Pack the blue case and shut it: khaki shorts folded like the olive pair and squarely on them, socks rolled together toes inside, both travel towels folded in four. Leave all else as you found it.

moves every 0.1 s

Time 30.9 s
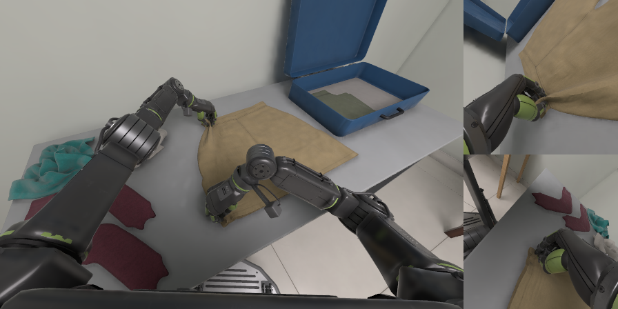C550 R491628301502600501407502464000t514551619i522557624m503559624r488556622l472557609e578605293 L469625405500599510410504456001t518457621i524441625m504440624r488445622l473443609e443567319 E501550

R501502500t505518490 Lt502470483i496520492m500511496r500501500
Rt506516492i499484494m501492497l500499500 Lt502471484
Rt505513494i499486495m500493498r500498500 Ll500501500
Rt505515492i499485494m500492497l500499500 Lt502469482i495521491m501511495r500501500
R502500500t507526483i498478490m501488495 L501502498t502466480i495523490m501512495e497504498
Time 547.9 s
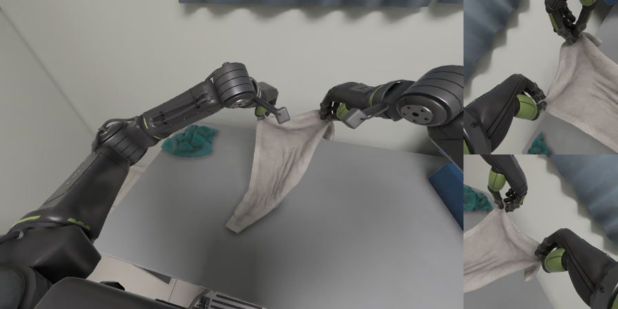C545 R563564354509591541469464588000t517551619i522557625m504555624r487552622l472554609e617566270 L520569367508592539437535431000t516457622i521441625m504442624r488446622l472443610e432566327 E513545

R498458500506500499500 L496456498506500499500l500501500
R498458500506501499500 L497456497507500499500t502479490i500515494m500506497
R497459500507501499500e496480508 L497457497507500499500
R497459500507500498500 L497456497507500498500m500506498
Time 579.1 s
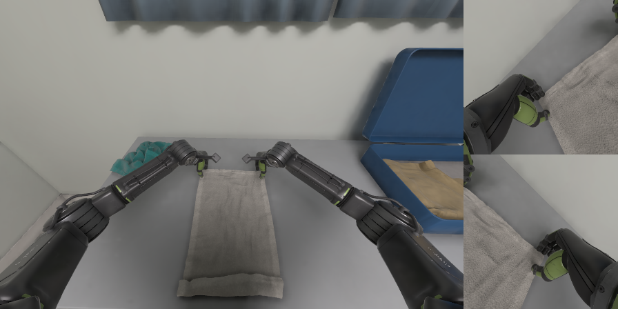C542 R528639377500600500488500599031t515524624i521570625m504570625r487571622l473573609e585595298 L465637380500600500487500401031t514476624i521430625m504430625r488429622l472427610e410594298 E500542

R498506496 L502506497
R498505496 L502505497
R499503497 L501504497
hold
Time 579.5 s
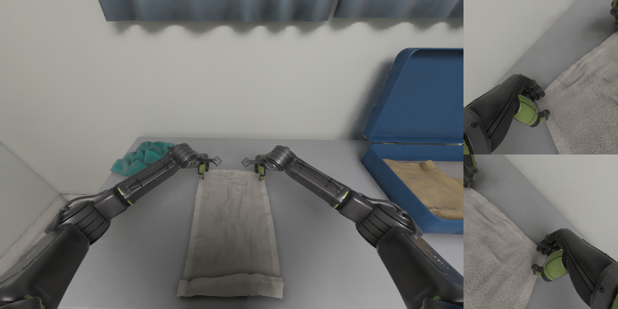C542 R527641376501600500488500599031t515524624i521570625m504570625r487571622l473573609e585597297 L466640379500600500487500401031t514476624i521430625m504430625r488429622l472427610e410596298 E500542

L500499499
hold
R500499499
R500500499 L500500499
R500501499 L500501499
R500502499 L500502499
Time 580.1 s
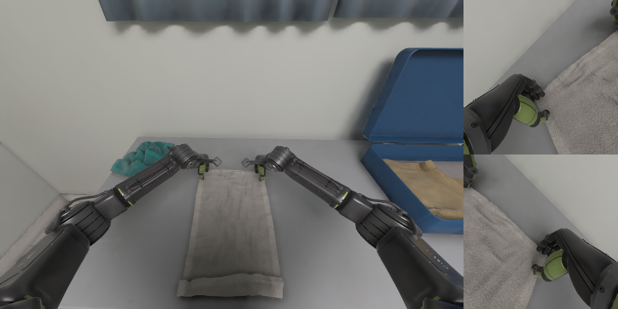C542 R527642376500600500488500599031t515524624i521570625m504570625r487571622l473573609e585597297 L466641379500600500487500401031t514476624i521430625m504430625r488429622l472427610e410596297 E500542

R500502499 L500502499
R500502499 L500502499
R500502499 L500502499i500500501
R500503499 Lm501500501
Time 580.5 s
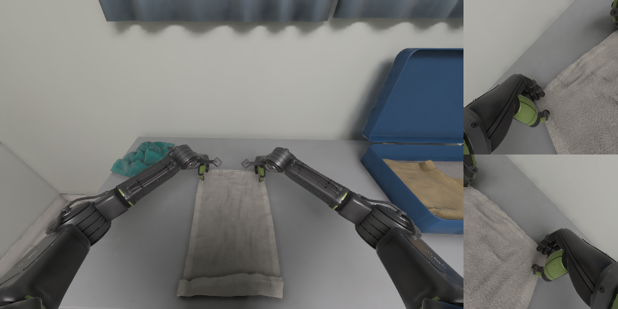C542 R527643376501600500488500599031t515524624i521570625m504570625r487571622l473573609e585597297 L466641379500600501487500401031t514477624i521430625m504430625r488429622l472427610e411596298 E500542

R500503499 Lt501500501
Rm501501501 Li499499500
R500503499 L500503499
Rt500499501i499500500
Li500498500m500499500
hold
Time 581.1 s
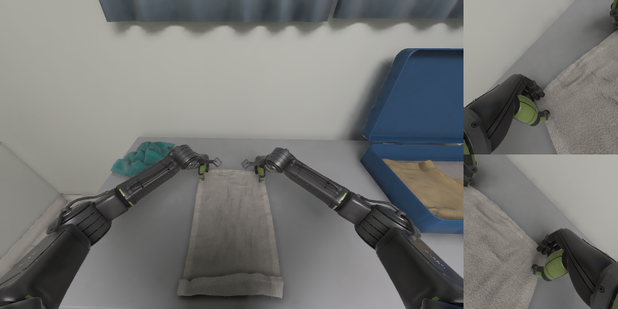C542 R527643377500600501488499599031t515523625i521570625m504570625r487571622l473573609e584597297 L466641379500600501486501401031t514476625i521430625m504430625r488429622l472427610e411596298 E500542

Lt502501499
hold
Rt501499500i500501501m499502501 Li501498501
Lm499499500
R500503499499500500500
Ri501501500 Lm499498501
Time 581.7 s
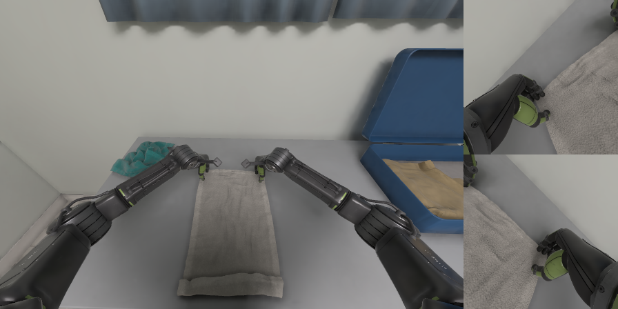C542 R527643377500600500488500599031t515523624i520570626m504570625r487571622l473573609e584597298 L466641379500600501487501401032t516477624i521430626m504430625r488429622l472427610e411596298 E500542

L499503499
Rt501501500i501498500m500501500r500495500l500495500 Li500500501r500503500l501503500
Rt501502500i500499500m500499500r500498500l500498500 Lt500491499i500506499m501502500r500507500l501507500
Rt501504499i500497499r500494500l500494500 Lt501480495i499512497m501505498
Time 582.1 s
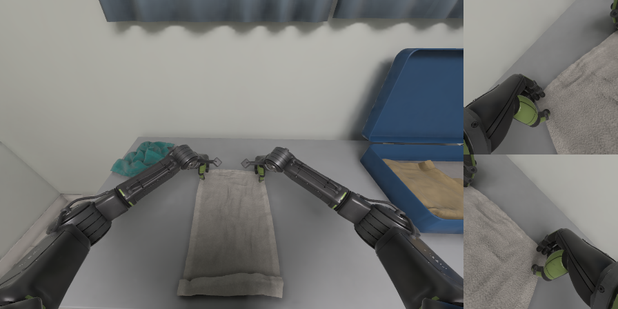C542 R527643377500600500488500599031t515524625i521569626m504570625r487568622l473570609e584597298 L466641379500600501487501401025t516473623i521433625m504431625r487434622l473432610e411596298 E500542

Rt501509499i500495499m500498500 Lt502475493i499515496m501507498r500505500
Rt501514497i500493498m500497499 Lt501483494m500507498r500503500l500503500
R501503498t502520494i499490497m500494498r500498500 L500502498t500494499i500505499m500504500r500504500l500504500
Rt502519493i499490497m500494498r500498500l500498500 Lt499501501i500502500l500504500
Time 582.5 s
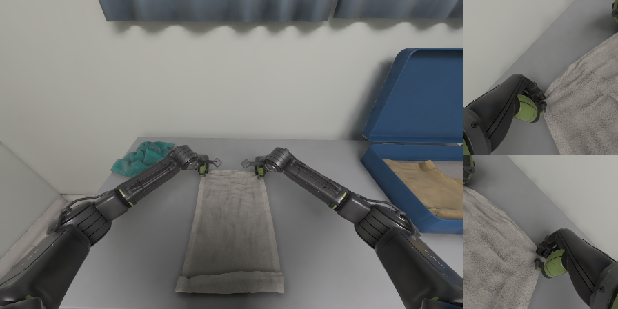C542 R527644376500600500488500599006t516541620i521560623m504564623r487563622l473566609e584597297 L466642379500600501487501401003t517458620i520441623m504438623r488439622l473437610e411596298 E500542

Rt501508498i500495499m500497500r500498500 Lt499503502m500500501r500504500l500504500
R500502498t499499501i500499500r500498500l500497500 L499503498t499505502i500501500m500500501
R500503498t499496502i500500501m500500501r500498500 Lt499506502i501500501r500502500l500502500
Rt499494502m500500501r500497500l500498500 Lt499505502m500500501r500502500
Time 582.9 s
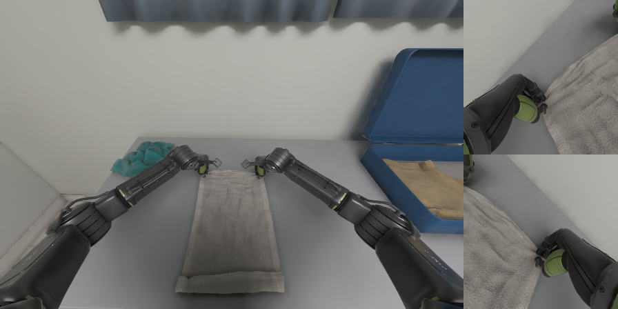C542 R527644377500600500488500599006t516540621i521560624m504562623r487561622l472562609e584598297 L466642379500600501487501401007t516463622i521442624m504439624r488442622l473440610e411597298 E500542

Rt499494502i500501501l500498500 Lt499505502i500499501l500501500
Rt499495502m500501501
Rt499495502i500502501m500501501r500501500l500501500 Lt500504501i500497501m500499501r500498500l500499500
Rt499493502i500504501m500502501r500504500l500504500 Lt500505501i500495501m500497501r500494500l500495500
Rt499492502i500505502r500506500l500506500 Lt500506501i500493501r500492500l500493500
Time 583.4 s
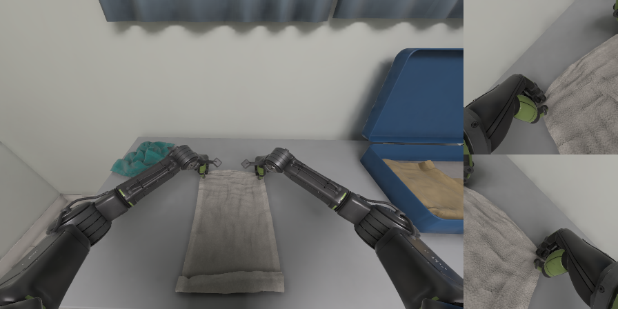C542 R527644377500600500488500599009t515537623i520560624m504563624r487560622l472562609e584598297 L466641379500600501487501401010t515465623i521442624m504438624r488442622l473440610e411596298 E500542

Rt500492501i501505501m500503501r500505500 Lt500506501m500497501l500494500
Rt500492502i501505501m500503502 Lt500506501i501493501m499496501
Rt500496501i500502500r500497500l500497500 Lt500504501i501496501m499498501r500501500l500500499
Rt500504500i500498500m500501501r500494500l500494500 L500503499t500502501r500505500l500505499
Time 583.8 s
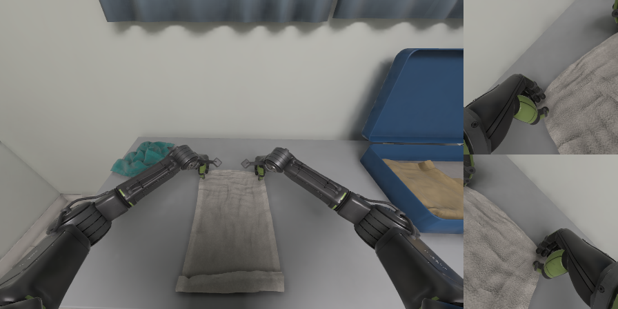C542 R527643377500600500488500599017t515532624i521563625m504564625r487564622l472566609e584597298 L466641379500600501487501401018t515469624i521437625m504437625r487435622l473433609e411596298 E500542

Rt501511498i500494499m500499500 Lt501495499i500502500m500501500r500506500l500505500
R501504499t502515495i500492498m500498499 Lt501488497i500505499m500502500r500504500
Rt502514495i500492498m500497499r500498500 Lt502482494i499509497m501504498l500502500
Rt501510496m500497499l500499500 Lt502478491i499512496m501506498
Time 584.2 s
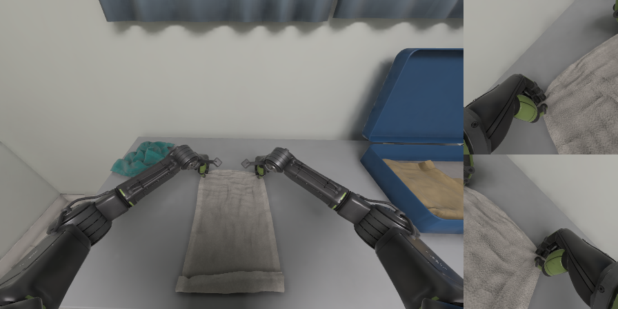C542 R527644377500600500488500599004t516541622i521558624m504562624r487559622l472561609e584597297 L466641379500600501487501401008t516462622i521440624m504438624r487441622l472438609e411596298 E500542

Rt501512496i499493498 Lr500501500l500501500
Rt502517492i499490496m500496499r500499500l500499500 L499502498t502485494i500510497l500501500
Rt502518492i499489496m500495499l500499500 L499503498t502485493m500504499r500502500l500502500
Rt502518492r500499500 Lt502484493i500511496
Ri499488496l501499500 Li499512496m500505499r500502500l500502500
R501504498t502519492i500487496m501495499r500499500l501498500
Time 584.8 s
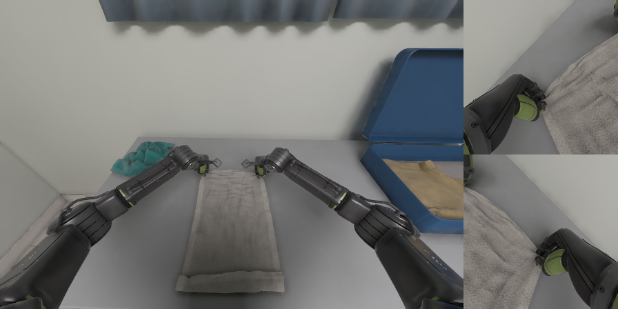C542 R527644377500600500488500599002t516542622i520559624m504560624r487557622l472559609e584597297 L466642379500600501487501401000t516456621i521441624m504442624r487444622l472442609e411597298 E500542

Rt502519491r500499500 Lt502483492
Rt502520491r500499500 L499504499i500513496m500505498r500501500l500501500
R500504498i499486495m500494498r500498500l500499500
Lt502482492r500501500l500501500
Rt502521490l500499500 Lr500501500
L500503498m500505499r500501500
Li499513495r500501500l500501500
Lt501481491i498514495m500505498
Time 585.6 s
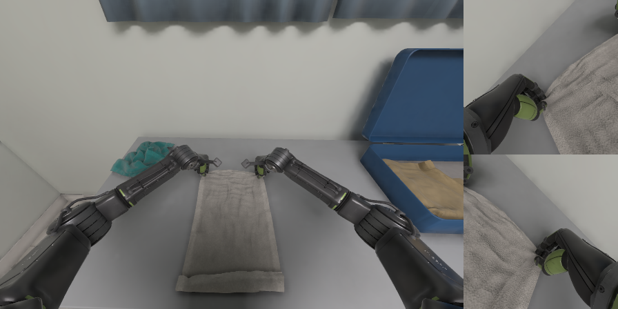C542 R527644377500600500488500599001t517542622i522558625m504559624r487554622l473557609e584597298 L466641380500600501487501401000t517456622i522442625m504444624r488446622l472443609e411596298 E500542

Lr500501500
Li499514495l501501500
Lm501505498
R500502498 L499502498
R500495498500500500500 L499495497500499500500
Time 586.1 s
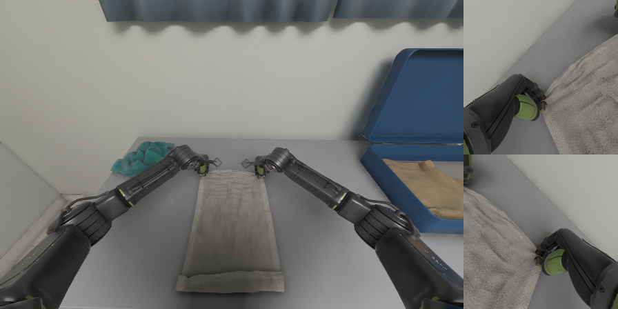C542 R527644377500600500488500599001t517542622i522558625m504559624r487554622l473557609e584597297 L466641379500600501487501401000t517456622i521442625m504444624r488447622l473445609e411596298 E500542

R500486499501500500500m500494498 L499485496501499500500
R500472501503501500500i498485495l500499500 L499472496503500500500i499515495r500501500
R500461501505501500500r500499500 L499461495505500500500t501480491
R501457501505500500500t502522490 L499458495505500500500m500506498l500501500
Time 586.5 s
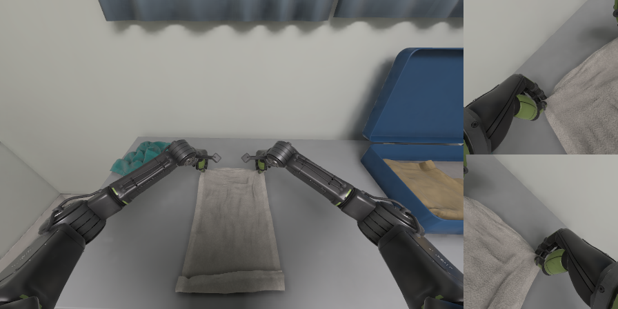C542 R527633377500600504489496599001t516542622i521558625m504558624r487554622l473556609e586595298 L466631377500600505487505401000t517457622i522442625m504444624r488447622l473445609e408594297 E500542

R501458500505500500500i499485494m501494498r500499500l500499500 L500458497505500500500i498515494
R500458501507500500500t502523490i499484494 L500458499506500500500t501479490m500507497r500501500
R500459500508500500500r500499500e506486504 L500460499507500500500l500501500e494486504
R500458500508500500500m500493497 L500459500508500500500i499516494e495485505
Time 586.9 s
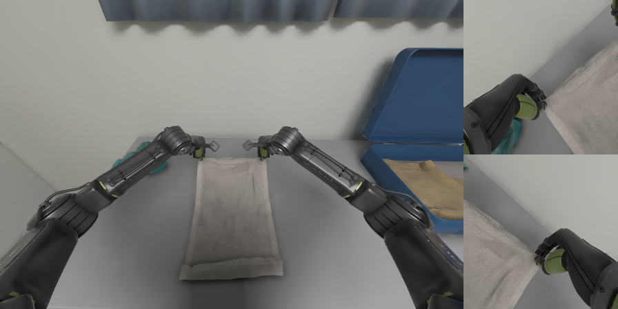C542 R527615378500599514489486598001t516542623i521559626m505558625r487553622l473555609e588589300 L465613377500599514487514402000t516456622i521442625m504444625r488448622l473446609e405589298 E500542

R500460499508500500500t502523489r500499500l500499500 L500459500508500500500
R500460499508500500500 L500459500508500500500
R500459499508500500500i499482493 L500459500508500500500
R500459499508500500500 L500459500508500500500
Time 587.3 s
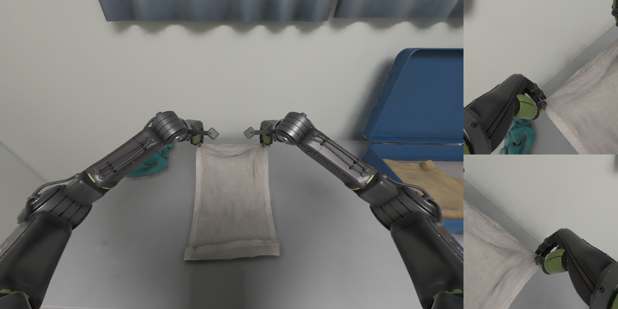C542 R527600379500597525489476596001t516542623i520559626m504558625r487552622l472554609e590584301 L466598378500597525487525404000t516456622i521442626m504444625r488448622l473446609e403583300 E500542

R500458499508500500500 L500458501508500500500
R501459500508500500500 L500459501508500500500
R500459500508500500500i501482493e502484505 L500460501508500500500e500484506
R500459500508499500500 L500460501508500500500m501507497e501483506
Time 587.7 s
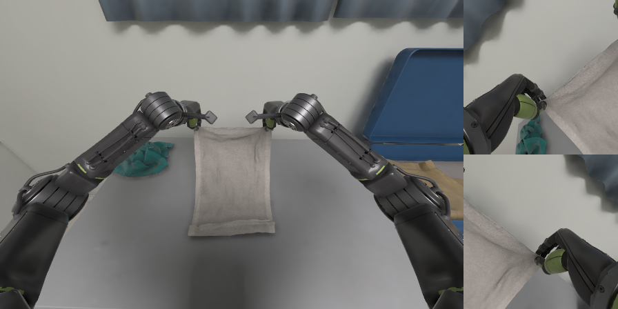C542 R527580380500593537489463592001t516543623i520559626m504558625r487552622l472554609e590578304 L465578379500593538487537408000t516456622i521442626m504444625r488448622l473446609e403577303 E500542

R500459500508500500500 L500459501508500500500e502484506
R500460501508500500500 L501459501508500500500e503484506
R500460502508500500500t502523489m500492497 L500459502508500500500
R500459503508500500500 L499459503508500500500
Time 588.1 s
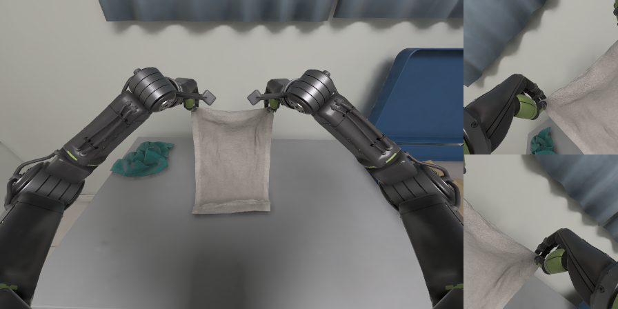C542 R528563381500588548489452587001t516543623i522559626m504558625r487552622l472554609e590571306 L466561381500588548487548413000t516456622i521442626m504444625r488448622l473446609e404570305 E500542

R500460502508500500500 L500460503508500500500
R500459503508500500500r500499500 L500460504508500500500
R500459503508500500500 L500459504508500500500
R500460504508500500500 L500459504508500500500
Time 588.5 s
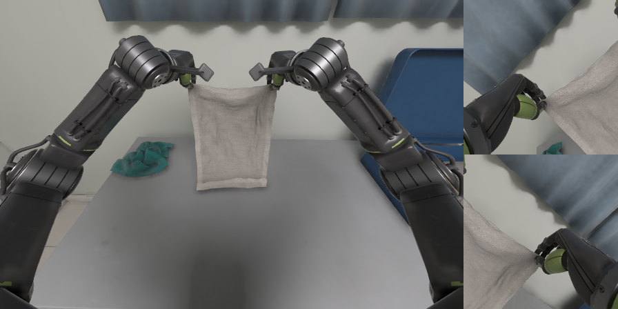C542 R527548383500582557489444582001t516543623i522559626m504558625r487552622l472554609e587564308 L465546383500582557487556418000t516456622i521442626m504444625r488448622l473446609e406563308 E500542

R500460504508500500500 L500460504508500500500
R500459504508500500500e495482504 L500460505508500500500e505481503
R499461504508500500500e496480503 L500461505508500500500
R500468504507500500500e496486503 L500468503507500500500
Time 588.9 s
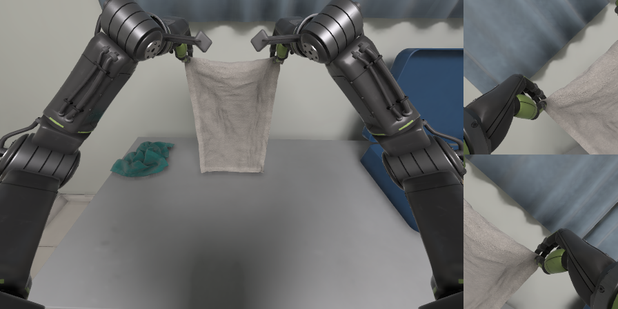C542 R527528386500574567489434574001t516543623i522559626m503558626r487551622l472554609e585556310 L465527386499574567487566426000t516456622i521442626m504444625r488448622l473446609e409555309 E500542

R500477502505500501500l500499500e496492501 L500477502505500500500
R500487501 L500487501503500500500
R500496500501500500500
hold
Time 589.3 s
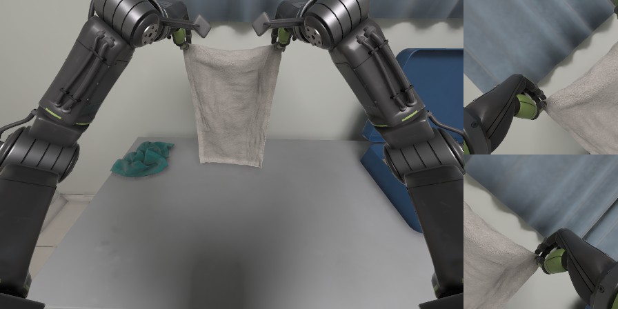C542 R527522387499572570490430571001t516543623i522559626m503558626r487551622l472553609e584554311 L465521387499571570487570429000t516455622i521442626m504444625r488448622l473446609e410553310 E500542

hold
R500499498
hold
hold
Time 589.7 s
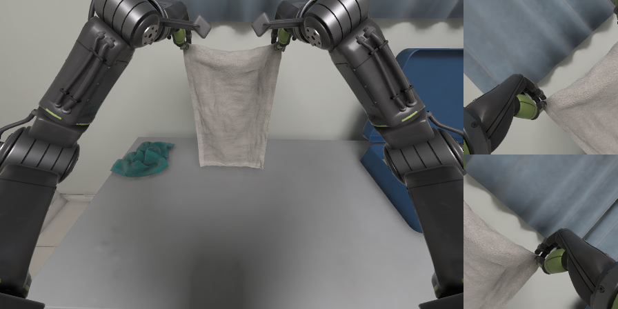C542 R527522387499571570489430571001t516543623i522559626m503558626r487551622l472553609e584554310 L465521387499571570487570429000t516455622i521442626m504444625r488448622l473446609e410553310 E500542

hold
hold
hold
hold
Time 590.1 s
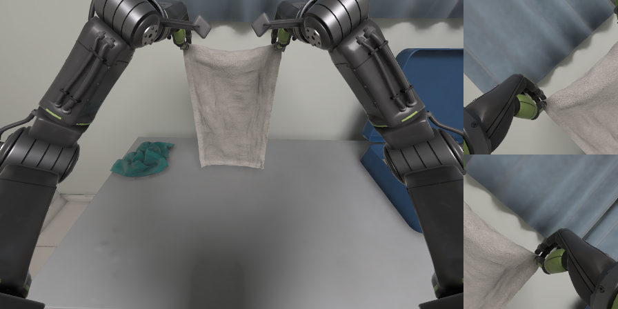C542 R527523387499571570489430571001t516543623i522559626m503558626r487551622l472553609e584554310 L465521387499571570487570429000t516455622i521442626m504444625r488448622l473446609e410553310 E500542

hold
hold
hold
hold
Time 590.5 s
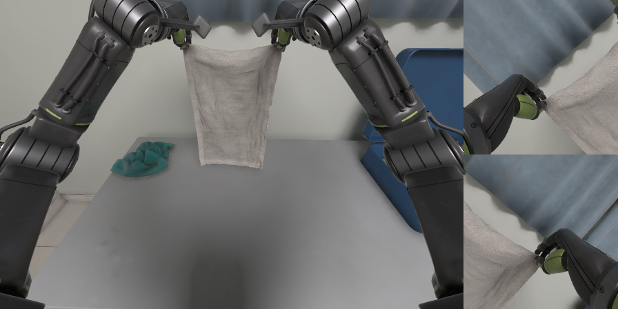C542 R527523387499571570489430571001t516543623i522559626m503558626r487551622l472553609e584554310 L465521387499571570487570429000t516455622i521442626m504444625r488448622l473446609e410553310 E500542

hold
hold
hold
hold
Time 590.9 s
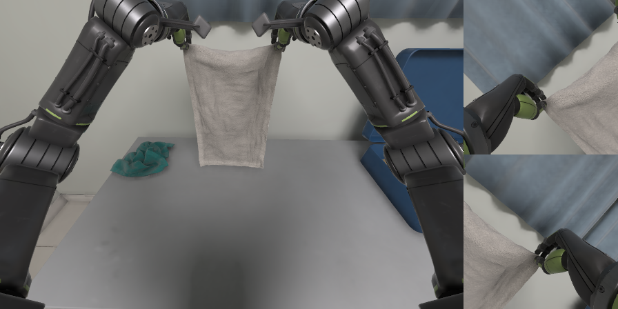C542 R527523387499571570489430571001t516543623i522559626m503558626r487551622l472553609e584554310 L465521387499571570487570429000t516455622i521442626m504444625r488448622l473446609e410553310 E500542

hold
hold
hold
hold
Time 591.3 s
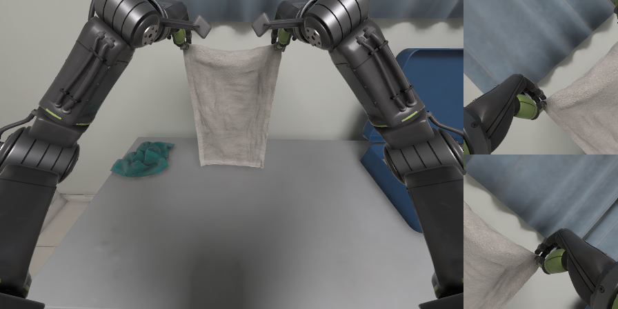C542 R527523387499571570489430571001t516543623i522559626m503558626r487551622l472553609e584554310 L465521387499571570487570429000t516455622i521442626m504444625r488448622l473446609e410553310 E500542

hold
hold
hold
hold
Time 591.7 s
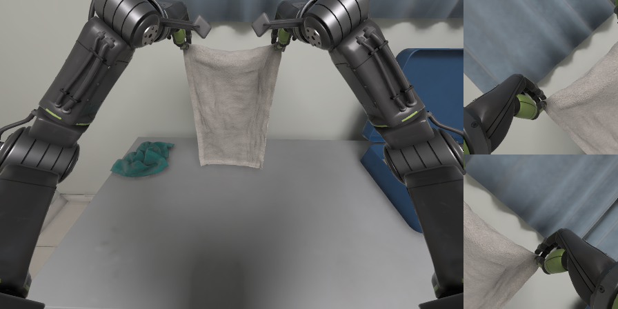C542 R527523387499571570489430571001t516543623i522559626m503558626r487551622l472553609e584554310 L465521387499571570487570429000t516455622i521442626m504444625r488448622l473446609e410553310 E500542

hold
hold
hold
hold
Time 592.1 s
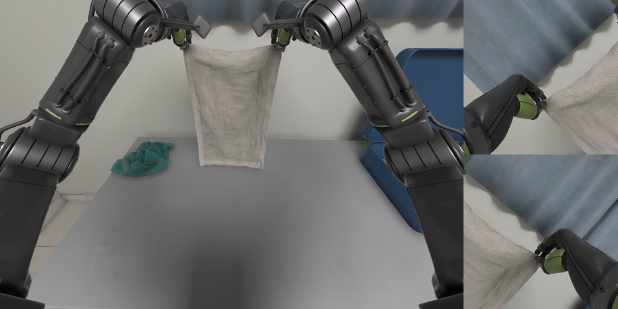C542 R527523387499571570489430571001t516543623i522559626m503558626r487551622l472553609e584554310 L465521387499571570487570429000t516455622i521442626m504444625r488448622l473446609e410553310 E500542

hold
hold
hold
R501506499499500500500 L500505499499500500500
R501514499498500500500 L499513499498500500500
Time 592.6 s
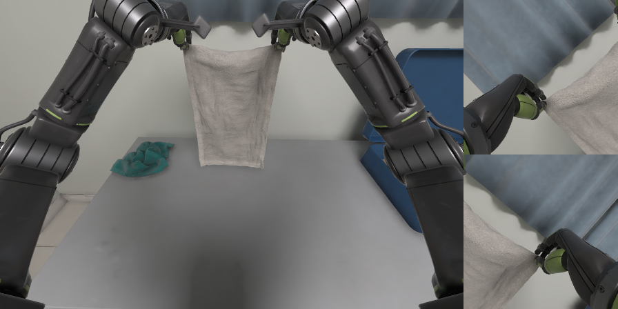C542 R527524387499572570489431571001t516543623i522559626m503558626r487551622l472553609e584554310 L465522387500571570487569429000t516455622i521442626m504444625r488448622l473446609e410554310 E500542

R502523499496500500500 L499523499496500500500
R502528498494500500500 L499529498494500500500
R501530493493500499500 L500530492492500500500
R500528486492500499500 L500527485492500500500
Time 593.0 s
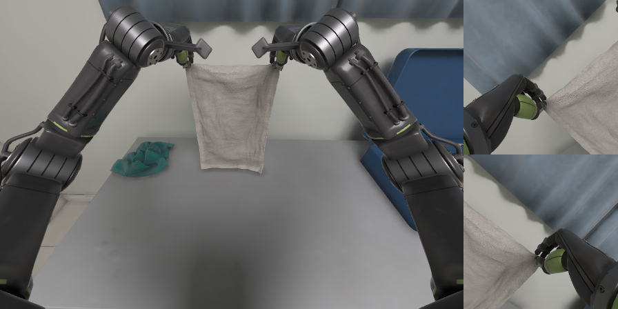C542 R528536386500577564489437577001t516543623i522559626m503558626r487551622l472553609e586560309 L465534386500577563487563423000t516456622i521442626m504444625r488448622l473446609e408559308 E500542

R500524479492500500500 L500524479492500500500
R500521476492500500500 L500521476492500500500
R500519474492500500500 L500519474492500500500r500501500e493505496
R500519473492500500500e508505495 L500519473492500500500t502479490i499517493e490504495
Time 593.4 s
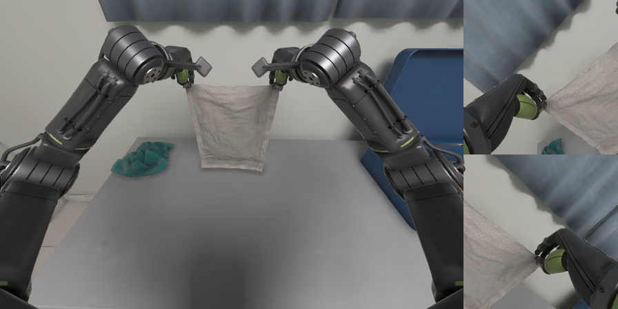C542 R528546376500584554489446583001t516543623i522559626m503558626r487551622l472553609e589564308 L465544376500584554487554417000t516456622i521442626m504444625r488449622l473446609e405563307 E500542

R500519472493500500500 L500518472493500500500
R501518473493500500500 L500517472493500500500
R501519473492500499500 L500518473492500500500l500501500
R500519474492500499500 L500519474492500501500
